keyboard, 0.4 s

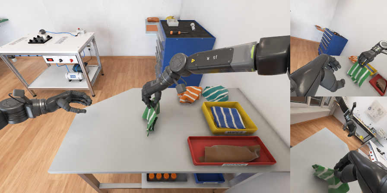R 25 422 396, -2 100 0, -100 -2 1, 0, tips 15 37 124, 22 51 126, 4 49 127, -13 47 121, -27 49 110. L -247 394 367, 90 42 -12, -17 10 -98, 36, tips 15 -22 124, 21 -73 125, 4 -73 125, -12 -73 122, -27 -75 109. Base. Head 0 40. Camera 574, 0 68 73, 100 0 0

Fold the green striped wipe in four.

R> d26 f28 w7 j2 L> x1
